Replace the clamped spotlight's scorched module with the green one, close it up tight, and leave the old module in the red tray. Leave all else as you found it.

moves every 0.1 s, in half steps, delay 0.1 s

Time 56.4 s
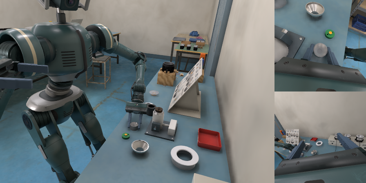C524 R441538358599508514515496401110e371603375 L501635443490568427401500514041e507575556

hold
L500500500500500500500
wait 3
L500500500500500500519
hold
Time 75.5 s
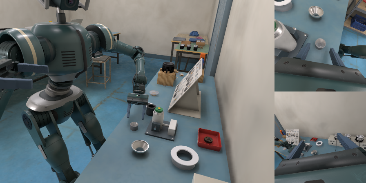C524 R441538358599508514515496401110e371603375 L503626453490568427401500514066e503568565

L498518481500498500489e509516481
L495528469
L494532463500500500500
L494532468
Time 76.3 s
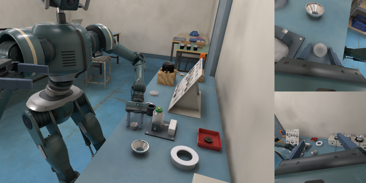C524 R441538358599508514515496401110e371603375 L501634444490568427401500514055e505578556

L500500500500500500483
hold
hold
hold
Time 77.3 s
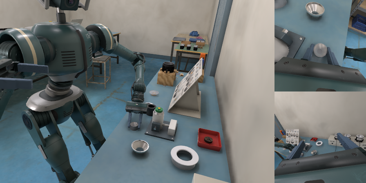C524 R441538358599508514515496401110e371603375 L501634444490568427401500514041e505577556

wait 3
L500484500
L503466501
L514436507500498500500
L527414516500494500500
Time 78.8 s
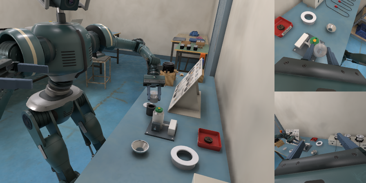C524 R441538358599508514515496401110e371603375 L527600458501568427400500498041e504555570

L513512499500498500500
hold
hold
hold
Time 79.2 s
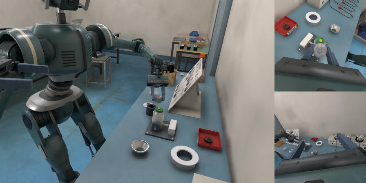C524 R441538358599508514515496401110e371603375 L531601459503568427400500496041e504556569

L500500487
L501502473
L502504455
L502504446
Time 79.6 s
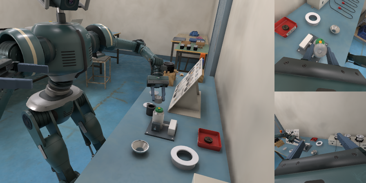C524 R441538358599508514515496401110e371603375 L531602455503568427400500496041e506559565

L503504453
L502506471
L500510485
L499514494
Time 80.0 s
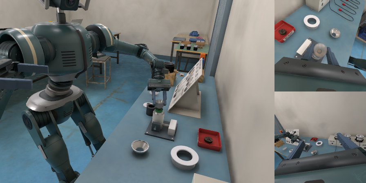C524 R441538358599508514515496401110e371603375 L531602447503568427400500496041e510563560

L499516498
L500514500
hold
hold
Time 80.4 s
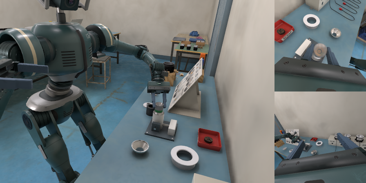C524 R441538358599508514515496401110e371603375 L531605446503568427400500496041e510565559

hold
hold
L500504500500500500519
hold
hold
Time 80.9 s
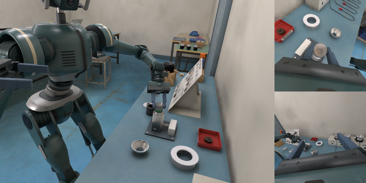C524 R441538358599508514515496401110e371603375 L531606446503568427400500496046e510565559

hold
hold
hold
L500490500
L500478500e505482502
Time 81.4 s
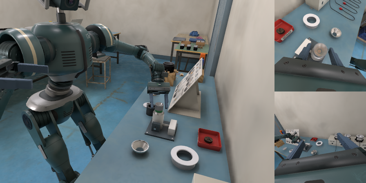C524 R441538358599508514515496401110e371603375 L531605446503568427400500496060e510565559

L500468509506496504500e506476504
L498466525514490511500e504474505
L494482549530478522520e501478508
L488510580548462533500
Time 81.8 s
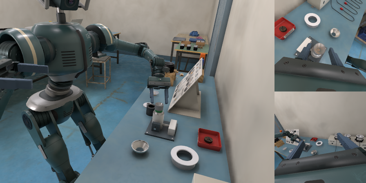C524 R441538358599508514515496401110e371603375 L531600450503573432401495491061e510561560

L485536601561448538500
L483552613568438533500
L483562613567436527500
L485566601561442518500
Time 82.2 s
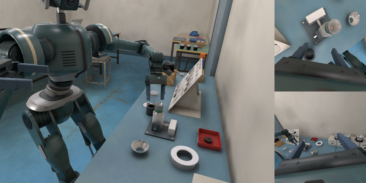C524 R441538358599508514515496401110e371603375 L528609474502597476418488444080e511557560

L489562577549456511500
L494548545528476505500
L496530520512490501500
L498514505
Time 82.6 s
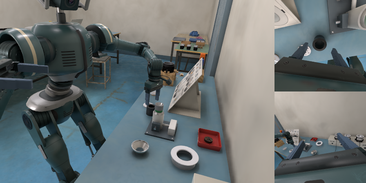C524 R441538358599508514515496401110e371603375 L526619485500600500433500426080e512560559

hold
hold
hold
L500514500
L500530500500500500489
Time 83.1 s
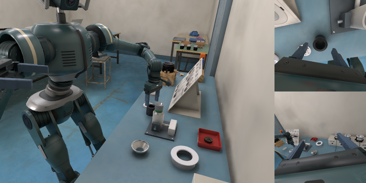C524 R441538358599508514515496401110e371603375 L526619485500600500433500426080e512560559

L500546500
L500554500
L500548500
L500538500
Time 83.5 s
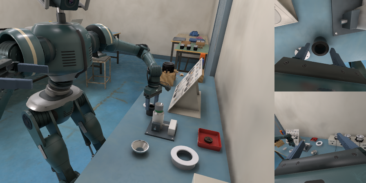C524 R441538358599508514515496401110e371603375 L526629485500600500433500426069e511564557

L500520500
hold
hold
L500498500502500499460
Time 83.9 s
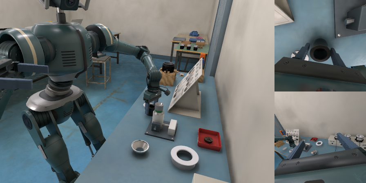C524 R441538358599508514515496401110e371603375 L526633485500600500433500426069e511565557

L500498500502500499460
L500500500500500500460
L500500500500500500460
L500500500500500500490
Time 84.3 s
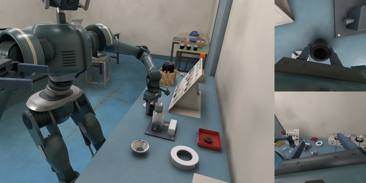C524 R441538358599508514515496401110e371603375 L526633485500600500433500426056e511565557

L500500500500500500490
L500500500500500500490
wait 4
L500484500
L500462500500498500500
L502432495500494500500
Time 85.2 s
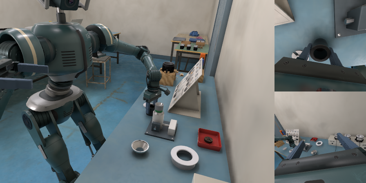C524 R441538358599508514515496401110e371603375 L526631485500600500433500426055e511564557

L502410490500490500500
L503394479500478500500e518470487
L504388465500464500500e528472470
L508396446501442502500
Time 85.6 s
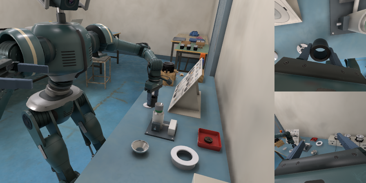C524 R441538358599508514515496401110e371603375 L527615483501600500440500420055e513560557

L512410429501422502500
L515436416501406502500
L514458410500398500500e537484408
L513472408500396500500e533466413
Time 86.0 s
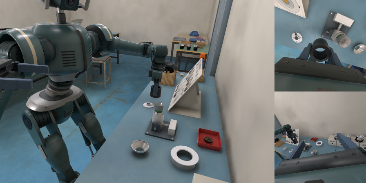C524 R441538358599508514515496401110e371603375 L529595467499600500498500400055e523556537

L514480415499404498500e524466423
L511496433500422500500
L507512457500448500500
L502524481500474500500
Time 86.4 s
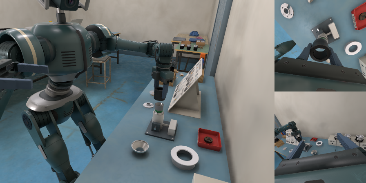C524 R441539358599508514515496401110e371603375 L531592451500600501557501418055e526553523

L500528496
L500520500
hold
hold
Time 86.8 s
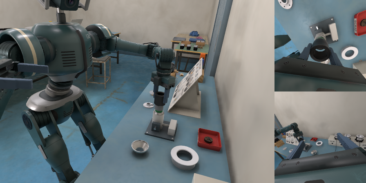C524 R441538358599508514515496401110e371603375 L531596449500600500562500422055e526555523

hold
L500502500
L500506500
L498510501
L498512501
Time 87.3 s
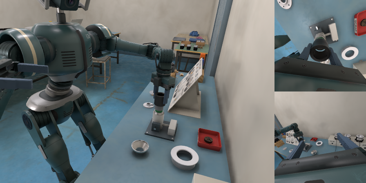C524 R441538358599508514515496401110e371603375 L532597449500600500562500422055e526555523

L500512500
L500512500
L500510500
L500510500
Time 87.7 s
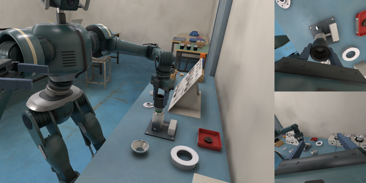C524 R441538358599508514515496401110e371603375 L531600449500600500562501422055e526556523

L500512500
L500512500
L500512500
L500512500
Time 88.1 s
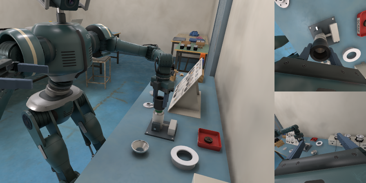C524 R441538358599508514515496401110e371603375 L531602449500600500562500422055e525557523

L500512500
L500510500
L500510500
L500510500
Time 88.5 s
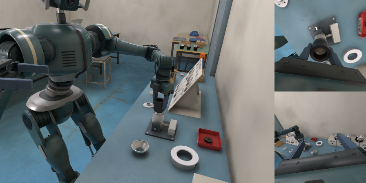C524 R441538358599508514515496401110e371603375 L531605449500600500562501422055e525558524

L500512500
L500512500
L500512500
L500510500
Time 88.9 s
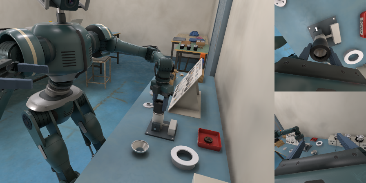C524 R441538358599508514515496401110e371603375 L531607449500600500562500422055e525559524

L500508500
hold
hold
L500506500500548500500
L500506500500598500500
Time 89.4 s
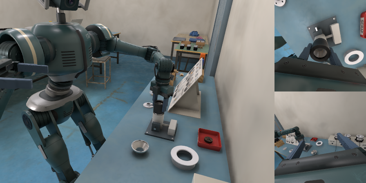C524 R441538358599508514515496401110e371603375 L531608449500600500562500422055e525559524

L500508500499622498500
L500508500497626499500
L500508500498626501500
L500508500498626501500
